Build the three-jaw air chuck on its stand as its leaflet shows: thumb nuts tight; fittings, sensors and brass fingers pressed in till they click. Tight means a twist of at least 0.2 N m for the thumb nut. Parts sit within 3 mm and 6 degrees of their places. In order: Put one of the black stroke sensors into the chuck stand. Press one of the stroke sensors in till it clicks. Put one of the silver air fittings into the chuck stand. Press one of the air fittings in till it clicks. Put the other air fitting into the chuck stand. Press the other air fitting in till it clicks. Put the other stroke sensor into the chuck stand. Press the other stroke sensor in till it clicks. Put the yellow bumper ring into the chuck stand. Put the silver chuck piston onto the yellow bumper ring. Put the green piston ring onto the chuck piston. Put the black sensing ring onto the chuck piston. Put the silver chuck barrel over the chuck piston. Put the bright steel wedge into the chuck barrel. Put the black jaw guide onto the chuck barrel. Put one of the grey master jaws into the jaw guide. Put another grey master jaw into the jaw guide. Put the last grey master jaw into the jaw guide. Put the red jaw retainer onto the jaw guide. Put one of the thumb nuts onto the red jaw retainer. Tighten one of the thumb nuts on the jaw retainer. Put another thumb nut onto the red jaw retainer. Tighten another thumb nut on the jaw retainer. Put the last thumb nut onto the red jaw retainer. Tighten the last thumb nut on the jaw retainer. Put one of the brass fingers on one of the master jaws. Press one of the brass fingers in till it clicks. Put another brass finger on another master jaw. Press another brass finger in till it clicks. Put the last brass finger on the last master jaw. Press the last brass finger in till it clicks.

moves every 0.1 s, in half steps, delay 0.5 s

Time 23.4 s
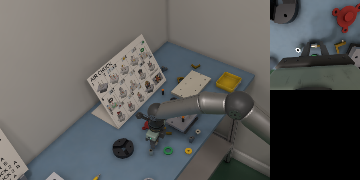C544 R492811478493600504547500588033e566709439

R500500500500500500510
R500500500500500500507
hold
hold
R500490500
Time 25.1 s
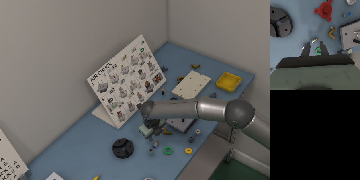C544 R492796478506598521585484551032e562707425

R502506497527550510500
R500506496529548511500
R498508496530548512500
R499512497528542512500
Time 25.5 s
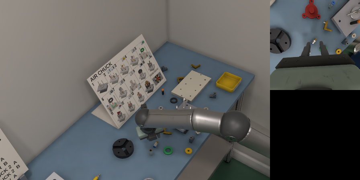C544 R492797477515593534598481509032e557711416

R501516498521530508500
R500514500513518506500
hold
hold
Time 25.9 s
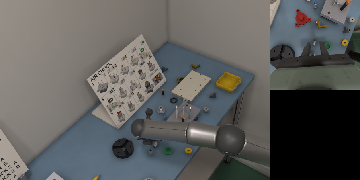C544 R492798476523586546594491468032e552718407

hold
hold
R501518498500502500500
R501534498500504500500
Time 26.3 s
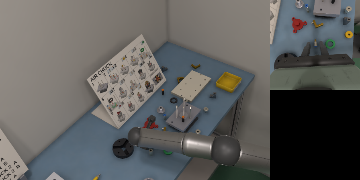C544 R492801476527582551588500453032e550722403

R500540500
R500538500
R500528500
R500514500500502500474
hold
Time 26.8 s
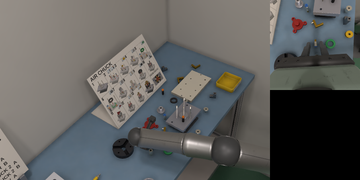C544 R492804476527582551588500452032e549724403

hold
hold
R500496500
R500480500
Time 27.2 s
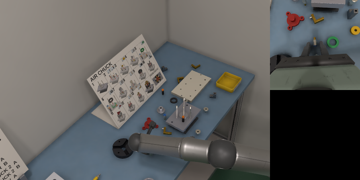C544 R492811476528582551588500452032e547728404

R502460501
R504434505496500502500
R506414509492500505500
R516408519486500510500
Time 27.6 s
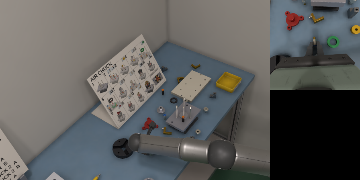C544 R492810476528582550587500451012e547728404

R526416530478502517500
R536428541469504523500
R540440549463504529500
R545454556457504532500
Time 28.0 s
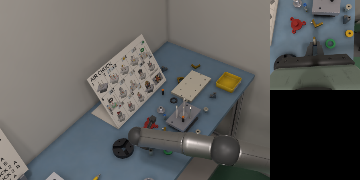C544 R493797477526584548587501451012e551719405

R550464559454504533500
R552468561451504533500
R550466559450504535500
R551464562450504535500
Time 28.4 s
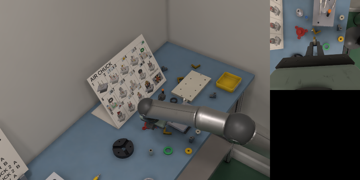C544 R500780486511595528586505449012e564702417

R551464562451504533500
R551464562449504532500
R552466563447502533500
R552474563447502533500
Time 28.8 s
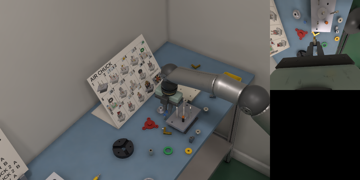C544 R511772499486599492583507444012e579695438

R552488563450504530500
R546518555455502526500
R538548545463500522500
R523578528475500513500
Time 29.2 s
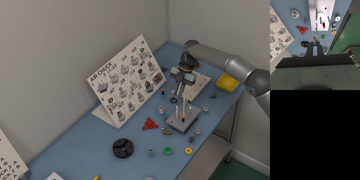C544 R523764513462582458579505440012e590702460

R510594514489502507500
R502594504
R502586501
R500566500e488532509
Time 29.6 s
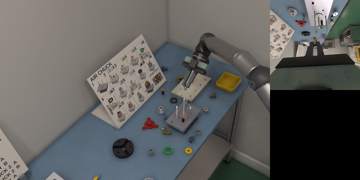C544 R533766525447555435578501437012e599721480

R500542500
R500518500
R500504500
hold
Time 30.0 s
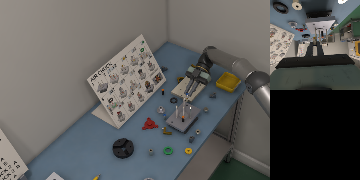C544 R535786527445550433577501437012e599731485

hold
hold
R499504497499500497500
R499508497500502496500
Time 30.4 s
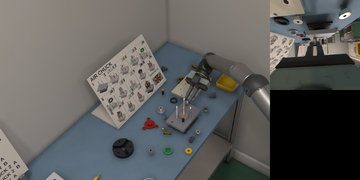C544 R535792527445550433577501437012e598734486

R499508497
R501508498
R500510500
R500510500
R500510500
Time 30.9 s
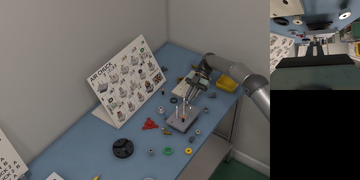C544 R535793526445551434577499436012e597734485

R500506500
R500504500
hold
hold
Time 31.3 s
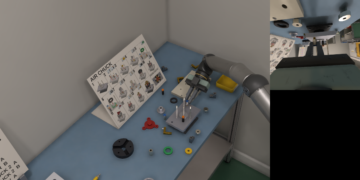C544 R535795526445551434577499436012e597734485

R500502500498500499511
hold
hold
hold
R500494500
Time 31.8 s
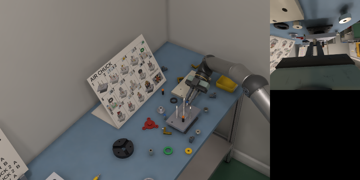C544 R535795526445551434577499436012e597735486

R500484500
R500478500
R500478500
R498486499509500494500
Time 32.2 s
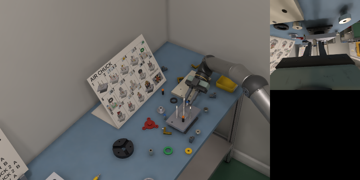C544 R535796526446551433577498436023e597735486

R498496499524500480500
R498498499537500471477
R498500499543500465500
R500502500545500462500
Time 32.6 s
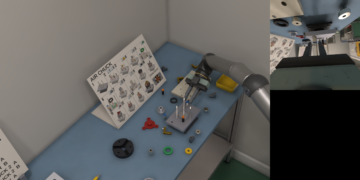C544 R535792526445551434577498436023e598733485

R500502500546500460500
R502504501548500461500
R501506503548500461500
R501504503544500464500e448476425
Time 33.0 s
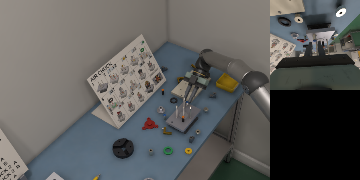C544 R534791526458575449576499435000e592720476

R501502503538500469500
R502506501525500478500
R502512501
R502516501
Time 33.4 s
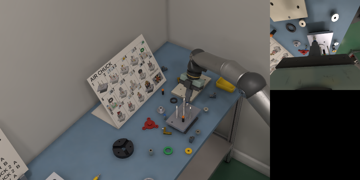C544 R535792526484597481576499435000e582709460

R500516500
R498522499
R498528499
R498530499
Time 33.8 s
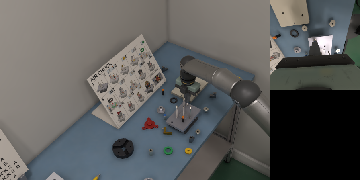C544 R535793527500600499576500435000e575708450

hold
R501524498
R501516498
R499508497
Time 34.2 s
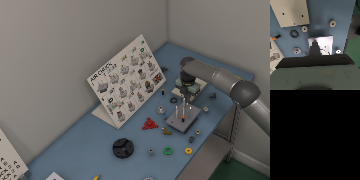C544 R535794527500600500576500435000e575708451

R499498497
R501496498500500500500
R500496500
hold
hold
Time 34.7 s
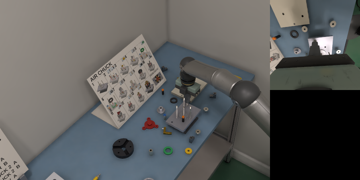C544 R535794527500600500576500435000e575708450

hold
R498478499
R496454500500494500500
R489430495500478500500
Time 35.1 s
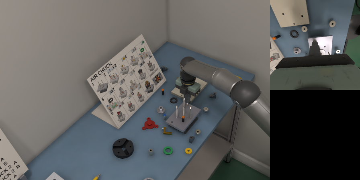C544 R535793527500600500576500435000e575707450

R478422493500464500500
R469434490500450500500
R465456488500442500532
R465476488500440500500
R465486488500438500500
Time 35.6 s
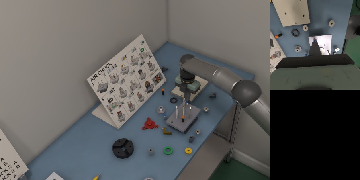C544 R534786526500600500579500438000e577705449

R462494488500438500500
R462500488500438500500
R464506487500440500500
R464510487500440500500
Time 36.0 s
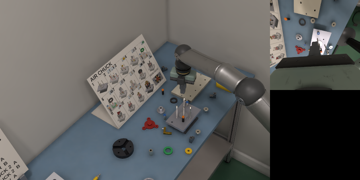C544 R527773524500600500596500473025e578704450

R464518487500438500500
R465528488500440500500
R464546489500440500500
R466564491500444500500
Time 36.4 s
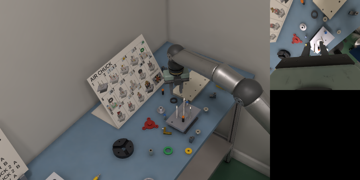C544 R519772521500600500598500521032e576707452

R475578491500458500500e478530501
R485584493500474500500
R492566497
R498544499
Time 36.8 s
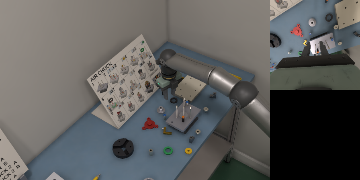C544 R511777519500600500577500564032e573713454

R501518498
hold
R500500500500498500500
hold
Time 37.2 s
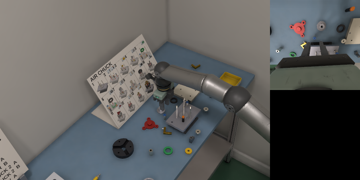C544 R506794517501600500556500583032e569719455

hold
R500518500499506502500
R500534500499512502500
R500542500
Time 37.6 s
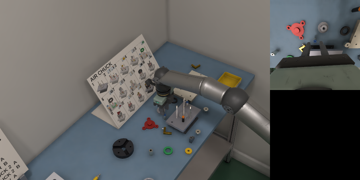C544 R506798517500600500556500583032e569719455

R500540500502504501500
R500528500
R500514500500500500475
R500504500
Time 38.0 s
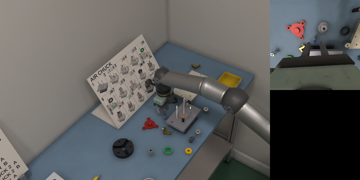C544 R506801517500600499558501581032e568721455

hold
hold
R500498500
R500482500
